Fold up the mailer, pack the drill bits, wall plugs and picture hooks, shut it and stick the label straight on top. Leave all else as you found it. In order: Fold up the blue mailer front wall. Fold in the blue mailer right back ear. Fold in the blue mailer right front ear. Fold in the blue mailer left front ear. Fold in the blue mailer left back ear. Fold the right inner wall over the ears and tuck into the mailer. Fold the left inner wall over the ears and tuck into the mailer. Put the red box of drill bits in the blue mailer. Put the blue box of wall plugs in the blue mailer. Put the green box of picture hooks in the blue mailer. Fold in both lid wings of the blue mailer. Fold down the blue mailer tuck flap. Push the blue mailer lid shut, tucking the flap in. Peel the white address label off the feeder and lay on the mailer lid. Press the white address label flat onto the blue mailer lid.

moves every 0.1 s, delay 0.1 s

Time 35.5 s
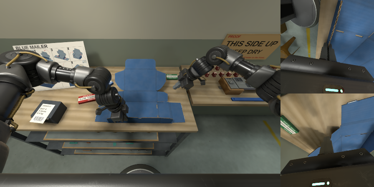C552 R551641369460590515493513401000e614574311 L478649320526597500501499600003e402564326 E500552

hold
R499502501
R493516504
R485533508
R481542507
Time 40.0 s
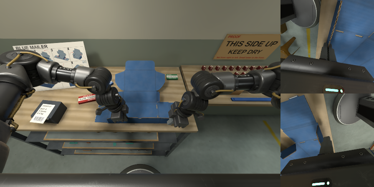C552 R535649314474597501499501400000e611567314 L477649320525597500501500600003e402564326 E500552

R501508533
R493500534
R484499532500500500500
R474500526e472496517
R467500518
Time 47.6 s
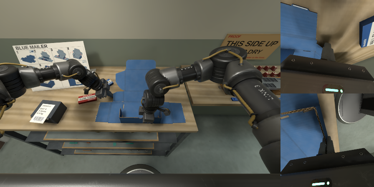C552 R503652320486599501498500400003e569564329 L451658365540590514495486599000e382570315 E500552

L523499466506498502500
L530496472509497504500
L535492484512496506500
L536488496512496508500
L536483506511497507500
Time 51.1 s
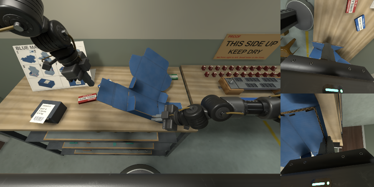C552 R514639317430565530481523405003e626586296 L445595335521598503501497600000e375520306 E500552

R515494501500500520500 L546498500498500493500
R516495500500500520500 L557495501499500493500
R517497500499501520500 L559494501500500492500e532501520
R517498500499500520500 L558492501500500492500e531500518
R515499500500500518500 L556489501500500492500e532498516
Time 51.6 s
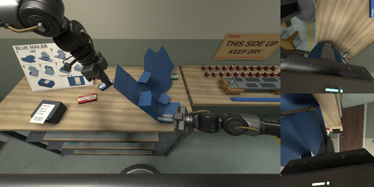C552 R521636317413538530474516405003e638590276 L466595335533595499502500600000e386522314 E500552

R510500500499500512500 L555484500500500492500
R503501500498501505500 L550483500500500493500
R494502500497501494500 L528491500500500498500
R486503500497500486500 L503502500500500503500
R482503500498500482500 L486511500501500506500
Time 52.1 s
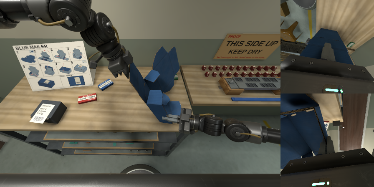C552 R524636317409526531472514405003e640591271 L490588335542591499501500600000e401521321 E500552

R481504499499499480500 L480517500501500506500
R482505499500499479500e481493537 L481521500500500506500
R484506500500499479500e476491543 L484524500500500506500
R484508500500499479500e469490548 L487528501500500507500
R484509500499499479500e462487553 L489531500500500507500
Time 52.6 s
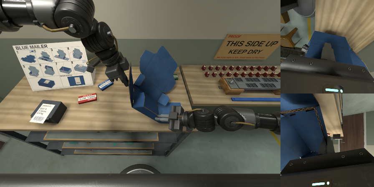C552 R516638317422555531477520405003e633588286 L483597336532595500501500600000e401522321 E500552

R485509500499499480500e454480556 L490533500500500507500
R485510500500499480500 L492536500500500506500
R486511500500499480500 L494538500500500506500
R487512500500499480500 L494536500500500506516e514515508
R489512501500499480500 L484515500500500505500
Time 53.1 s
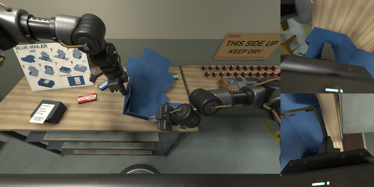C552 R509643316446578530485526405003e609579313 L478614335521598499502500600000e406530325 E500552

R489512500500499481500 L472492500501500504533
R490513499499499481500 L465478501501500503500
R491514499499499482500 L467476501500500503540
R493514501497500483500e443484509 L479479504500500505540
R495513502493500485500e456485504 L492484509500500506540
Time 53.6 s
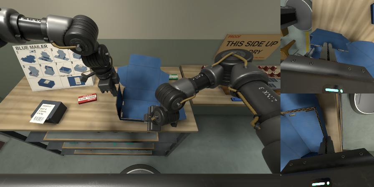C552 R505649317473592530495529405003e572565329 L466613336514599500502500600011e400527322 E500552

R498508503488500491500e486489502 L504499516500500507540
R501504504484499497500e512496500 L508514523500500507533
R502502505482500500500e523500500 L512529526500500507500
R502503505483500501500 L511533526500500506500
R500503504488501501500 L507524517
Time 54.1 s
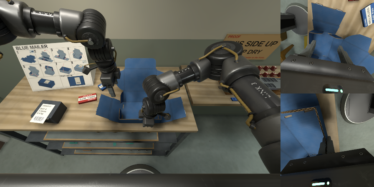C552 R503652319487599511499511401003e565560330 L466614345503600500502500600072e409526325 E500552

L502510507
hold
hold
hold
L501516511
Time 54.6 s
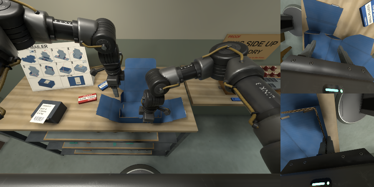C552 R503652320487599501499501400003e568560330 L468621349500600500502500600072e415530327 E500552

L501531519
L501541523
L501539523e515524506
L500536516
L500530508
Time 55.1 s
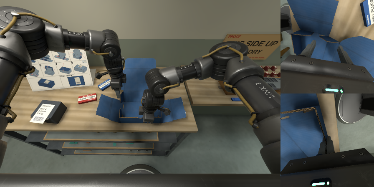C552 R503652320487599501499500400003e568560329 L468634356500600500502500600072e420539329 E500552

L500523497
L500514490
L500504484
L500497481
L500495479
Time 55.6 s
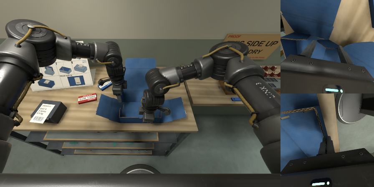C552 R503652320487599501499500400003e568560329 L468644355500600500502500600073e420545330 E500552

L499496478
L500499477
L500501478
L500504478
L499507479
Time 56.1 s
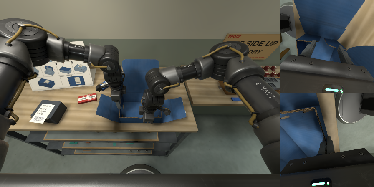C552 R503652320486599501499501400003e568560329 L468642344500600501502499600072e416545329 E500552

L500508486
L501508494499500501505
L507506498e510502502
L513507498499500500510e516503502
L517508499
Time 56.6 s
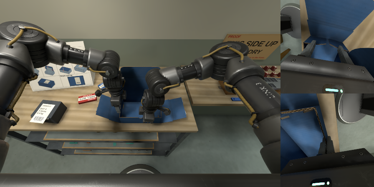C552 R503652320486599501499501400003e568560330 L469644339500600501501499600077e416546330 E500552

L516508500
L511507501
hold
hold
hold
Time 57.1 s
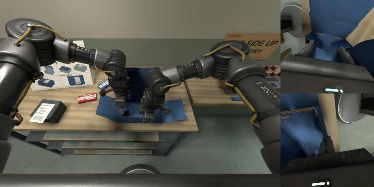C552 R503651320486599500498500400003e568560330 L473643338499600500502501600083e422545330 E500552

R500501499500500500521
R500499499
R501497499
R502491500
R505476501
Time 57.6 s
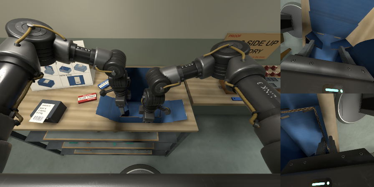C552 R503650320486599500498500400020e568559330 L474643338499600500502500600082e422545330 E500552

R510462503500500500506
R523467512501500501500
R538480521502500500506
R548492527503500500500
R550497529504500500504e548491488
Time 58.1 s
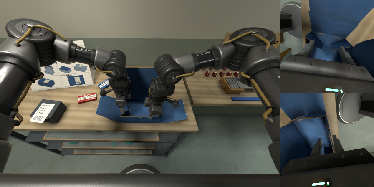C552 R512637324486599502498502400036e579549329 L474643338500600500502500600082e422545331 E500552

R547505527503501500500
R540514524503501500500 L502506501
R525528514
R508535507
R489529501
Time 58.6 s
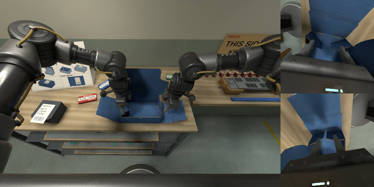C552 R533643335486599507498507400040e598552323 L474645338499600500502500600082e421546331 E500552

R478515501
R493502501
R516495500501498500494
R533491499503490500500
R535490498505480501486e538487484
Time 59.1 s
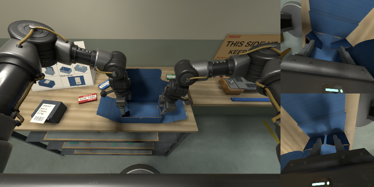C552 R532649335486599508499508400040e597558323 L475645338500600500502500600082e422546330 E500552

R530490497507473501500
R522490497508470501493
R519490498508469501500
R520493498509468501494
R521496499509469501500
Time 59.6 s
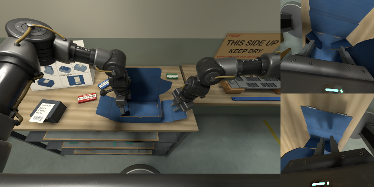C552 R545642334480597512541519411019e614551315 L474643338500600500502500600082e422545330 E500552

R522498501510469501497
R523500502511469500500e529499475
R524501503511469500500
R526502504511469500500
R526502505512470500491
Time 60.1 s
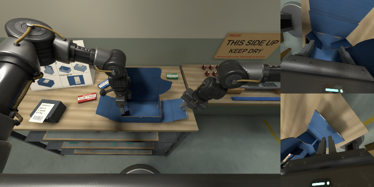C552 R556641333472595516580533449009e629551303 L474643338500600500502500600082e421545330 E500552

R526503504512470500500
R524503504511471500500
R516503503507481500500
R506502502503492500500
hold
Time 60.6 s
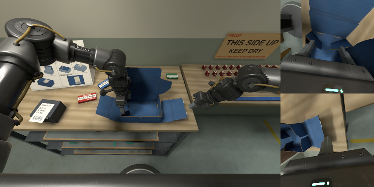C552 R568642335463591518593538498000e639553290 L474643338500600500502500600082e421545330 E500552

R499500501
hold
hold
hold
R500501502
hold
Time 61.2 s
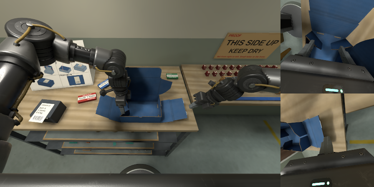C552 R568642335463591518593538499000e639553290 L474643338500600500502500600082e421545330 E500552

hold
hold
R495517501e494507507
R489530502500500500510e491513512
R482518502500500502507
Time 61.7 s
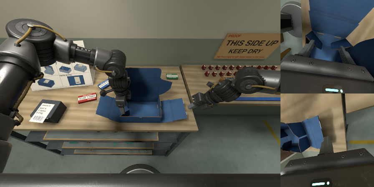C552 R566647336463591518593538499000e638556291 L474644338500600500502500600082e421546331 E500552

R478494501501500504520
R474474501503501507500
R473472501504502509537
R475475502505503510500
R477482504506503510531
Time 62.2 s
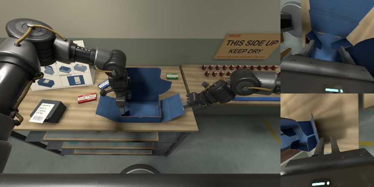C552 R556641336455587522589546499028e637556293 L474643338500600500502500600082e422545330 E500552

R478494506508505512500
R478502509510506514510
R478507510510507514500
R477508511510507514500
R476509511509508515500e496531496
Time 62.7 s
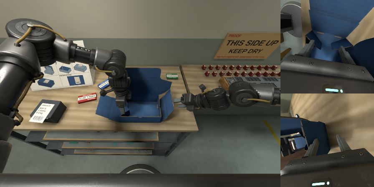C552 R544639339441571539577564499060e639564289 L474643338500600500502500600082e421545330 E500552

R477509510508508514500
R485506507505506509500
hold
R499501502
hold
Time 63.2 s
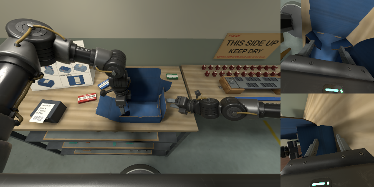C552 R537642342435557551566576499060e637576288 L474643338500600500502500600082e421545330 E500552

hold
R488501501500500500500
R475502501500500501500
R467502501
R468503501
R471502501499499495500
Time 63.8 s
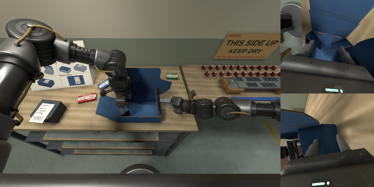C552 R530643343435556551565576499059e632579292 L474643338500600499502501600082e421545330 E500552

R475505500499499489500
R483506500499499482500e468482537
R490507499498498478500
R491508499497498476500
R492508499497498475500
